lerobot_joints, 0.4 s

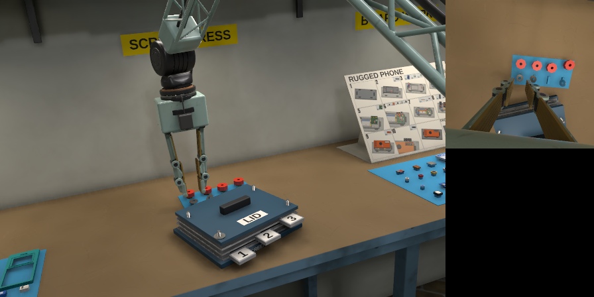R joints 76 45 87 -2 49 19, 238 -838 866, -3 1 -100, -100 6 3, 35. Torso joints 27. Base. Camera 442 105 1277, -29 -91 -31, -94 33 -9
{"j1.pos": 75.5, "j2.pos": 44.8, "j3.pos": 87.1, "j4.pos": -1.7, "j5.pos": 49.2, "j6.pos": 19.0, "grip.pos": 20, "t1.pos": 26.9, "forward.pos": 0.0, "left.pos": 0.0, "turn_left.pos": 0.0}

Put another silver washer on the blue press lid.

{"j1.pos": 76.2, "j2.pos": 45.6, "j3.pos": 86.2, "j4.pos": -0.2, "j5.pos": 48.4, "j6.pos": 14.8, "grip.pos": 20, "t1.pos": 27.0, "forward.pos": 0.0, "left.pos": -0.1, "turn_left.pos": 0.0}
